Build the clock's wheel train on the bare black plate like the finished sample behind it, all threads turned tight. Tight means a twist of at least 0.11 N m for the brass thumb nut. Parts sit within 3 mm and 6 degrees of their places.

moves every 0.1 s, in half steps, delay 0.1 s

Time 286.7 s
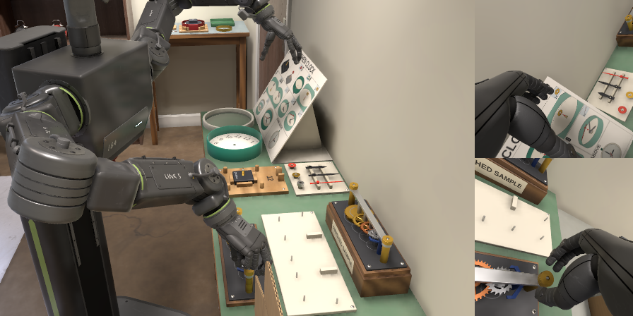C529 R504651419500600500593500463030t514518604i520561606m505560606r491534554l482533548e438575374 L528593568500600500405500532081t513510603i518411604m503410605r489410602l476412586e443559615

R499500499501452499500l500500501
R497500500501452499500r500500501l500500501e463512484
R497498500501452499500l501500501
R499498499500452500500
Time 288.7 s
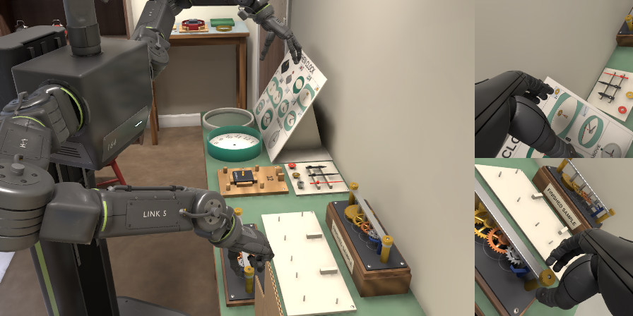C529 R504652418500600500592500539030t513518604i520561606m505560606r492534556l482533550e426580369 L528593568500600500405500532081t513510603i518411604m503410605r489410602l476412586e443559615

R497500500
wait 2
Rt500503500i500496500m500497500
R499500501500502500500t500505500i500494500m500494500
R499500501500504500500t500505500i500494500
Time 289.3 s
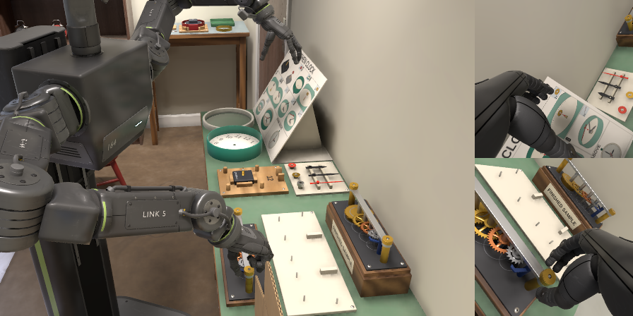C529 R503652418500600500592500539029t513518604i520560606m505559606r492534556l482533550e426580369 L528593568500600500405500532081t513510603i518411604m503410605r489410602l476412586e443559615

Rt500505500i500494500m500494500
R497498500500504500500t500504500i500494500m500494500
R496498499500506500500t500504500i500494500m500494500
R496498499500516500500t500501500i500498499m500498499
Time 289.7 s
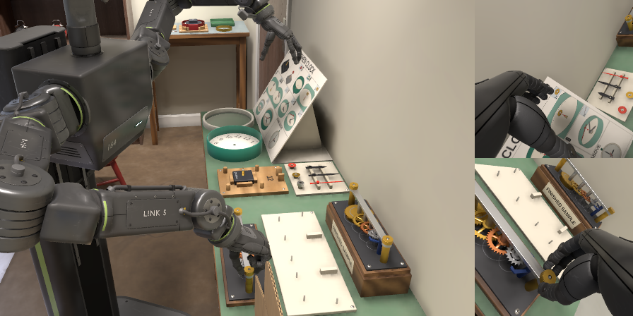C529 R504652419500600500593500537016t513524605i520552606m506553606r492534556l482533550e426580369 L528593568500600500405500532081t513510603i518411604m503410605r489410602l476412586e443559615

R496500499500526500500t501509497i499494497m499494496r500500499l500500499
R494500497500534500500t502518493i498490496m499490494r500500497l500500498
R494498497500538500500t502522491i498488496m499487494l501500498
R496496499500540500500i498488496l501500498
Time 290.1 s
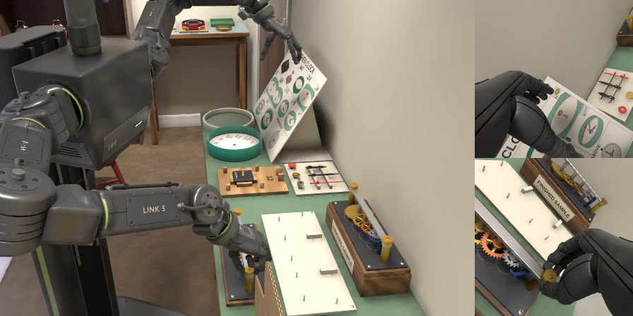C529 R503652419500600500597500526013t513527604i520551605m505553605r492534555l482533549e426581369 L528593568500600500405500532081t513510603i518411604m503410605r489410602l476412586e443559615

R496498499500540500500t502519493m500486494r500500498l501501498
R497498500501540499500i497487495r500500498
R496498499500540500500i497488495r500500498l500500498
R496498499500540500500t505519492r500500498l500500498
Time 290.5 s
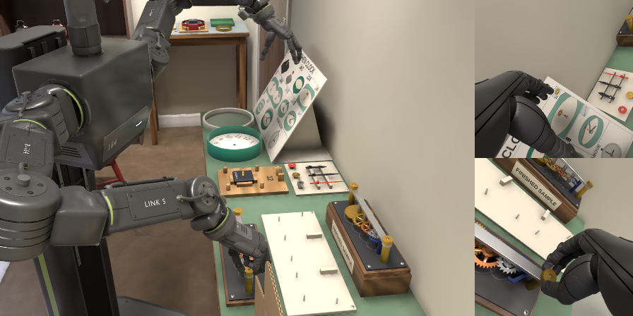C529 R503652419500600500600500501011t511528604i521550605m506553606r492534552l483534546e427584369 L528593568500600500405500532081t513510603i518411604m503410605r489410602l476412586e443559615

R496498499500540500500
R496498499499540499500t507519493m498485493r500500498l500500498e524504509
R496498499499538499500
R496498499500532500500t509519493i497490496r500501498l500501499
